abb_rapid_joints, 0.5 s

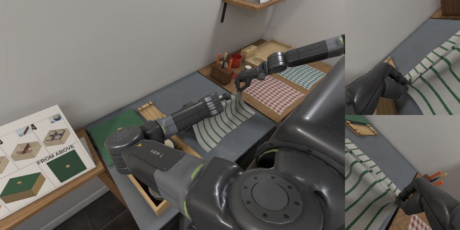R joints 43 91 -77 118 44 -28 45, 356 -404 95, 0 0 -100, 99 15 0, 0, tips 15 39 124, 24 49 125, 6 50 124, -10 43 56, -22 41 51. L joints 64 13 -96 110 25 -87 92, 377 -55 95, 0 -1 -100, -99 14 0, 0, tips 17 -38 124, 25 -50 126, 6 -45 124, -10 -43 56, -22 -42 51. Torso joints 374. Base. Camera 60 329 692, 50 -42 -75, -66 -75 -2
T_ROB_R: MoveAbsJ [43.1,91.0,-77.1,117.7,43.5,-28.0,45.1], vmax, fine, tool0;
T_ROB_R: g_MoveTo 0.0;
T_ROB_R: Set_thumb [14.7,38.5,123.8];
T_ROB_R: Set_index [23.9,48.9,125.3];
T_ROB_R: Set_middle [5.7,49.9,124.4];
T_ROB_R: Set_ring [-9.8,42.6,55.6];
T_ROB_R: Set_little [-22.0,41.5,50.8];
T_ROB_L: MoveAbsJ [64.3,13.4,-96.1,109.5,25.1,-87.5,91.6], vmax, fine, tool0;
T_ROB_L: g_MoveTo 0.0;
T_ROB_L: Set_thumb [17.0,-38.3,124.3];
T_ROB_L: Set_index [25.3,-50.1,125.7];
T_ROB_L: Set_middle [5.9,-45.3,124.0];
T_ROB_L: Set_ring [-10.2,-42.5,55.9];
T_ROB_L: Set_little [-21.9,-41.8,50.9];
Set_torso [373.7];
Set_base [0.0,0.0,0.0];

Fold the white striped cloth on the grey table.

T_ROB_R: MoveAbsJ [59.2,79.3,-73.4,105.5,64.6,-43.8,26.3], vmax, fine, tool0;
T_ROB_R: Set_thumb [20.6,76.5,101.9];
T_ROB_R: Set_index [17.0,28.5,114.5];
T_ROB_R: Set_middle [4.7,33.1,112.8];
T_ROB_R: Set_ring [-10.3,43.3,55.9];
T_ROB_R: Set_little [-21.5,41.2,51.0];
T_ROB_L: MoveAbsJ [73.0,13.5,-88.4,96.2,37.2,-80.1,77.6], vmax, fine, tool0;
T_ROB_L: Set_thumb [21.2,-77.3,102.0];
T_ROB_L: Set_index [16.2,-27.8,114.9];
T_ROB_L: Set_middle [3.6,-29.2,112.9];
T_ROB_L: Set_ring [-10.3,-42.8,55.6];
T_ROB_L: Set_little [-21.2,-41.0,51.5];
Set_torso [374.6];
Set_base [-0.1,0.1,0.0];
